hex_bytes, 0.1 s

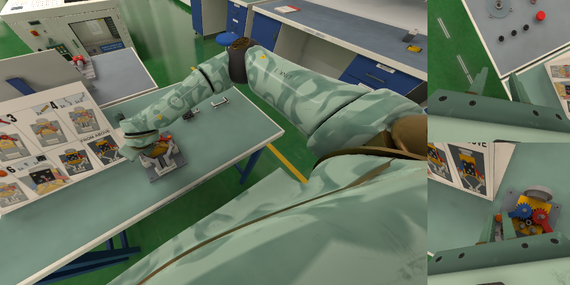R -276 445 265, -48 84 24, 44 0 90, 15. L -622 297 -197, -45 89 6, 11 -1 99, 44. Base. Camera 528, 0 83 55, 100 0 0

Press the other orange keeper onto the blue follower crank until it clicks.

7F9800809800800800BA780080080080080080099A800800800
